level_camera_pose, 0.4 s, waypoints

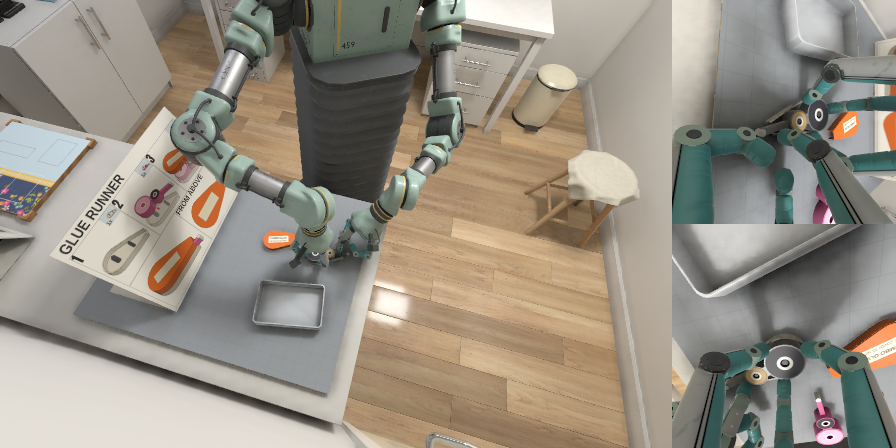R -31 822 363, 0 100 0, -52 0 85, 45, tips 0 -27 147, 26 15 147, -29 17 147. L 39 824 380, -60 74 -29, -67 -67 -32, 9, tips 0 0 147, 16 -9 108, -16 -9 108. Base. Camera 859, 3 87 48, 100 -3 0
R492705341500600500448500585045t500500500i500500500m500500500 L510706345440574471433433468009t500500500i500500500m500500500 B500500500

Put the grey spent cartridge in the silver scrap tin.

R492704341500600500447500585029t500518492i479487489m522487490 L510706345440575471433433468009t500499500i500501501
